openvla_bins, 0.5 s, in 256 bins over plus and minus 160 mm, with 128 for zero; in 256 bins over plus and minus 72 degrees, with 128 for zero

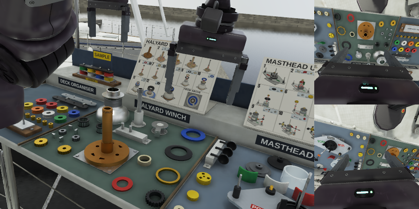R 82 -26 482, -13 88 46, -97 -21 13, 110. L -146 -206 734, -8 93 37, -86 -25 44, 110. Base. Camera 501, 8 -93 -37

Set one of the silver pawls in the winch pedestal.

131 146 143 150 88 111 255 128 128 128 128 128 128 255 128 128 128
